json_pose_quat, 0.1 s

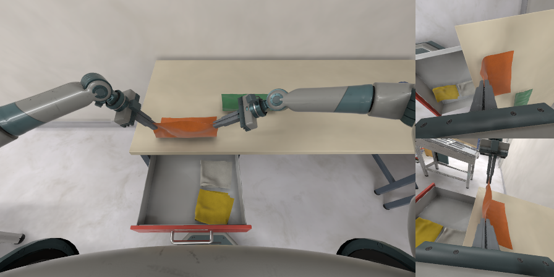R 590 -36 949, 10 79 -61, 99 0 16, 2. L 590 230 937, 15 -41 -90, 99 0 16, 2. Base. Head 0 55. Camera 127 1 1509, 57 0 -82, 0 -100 0
{"right": {"position": [0.590, -0.036, 0.949], "rotation": [0.256, -0.607, -0.660, -0.360], "gripper": 0.002}, "left": {"position": [0.590, 0.230, 0.937], "rotation": [0.204, 0.702, 0.676, -0.093], "gripper": 0.002}, "base": [0.000, 0.000, 0.000], "head": [0.001, 0.959]}

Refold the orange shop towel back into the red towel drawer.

{"right": {"position": [0.610, -0.038, 0.948], "rotation": [0.279, -0.620, -0.651, -0.338], "gripper": 0.000}, "left": {"position": [0.611, 0.230, 0.936], "rotation": [0.177, 0.699, 0.683, -0.115], "gripper": 0.000}}
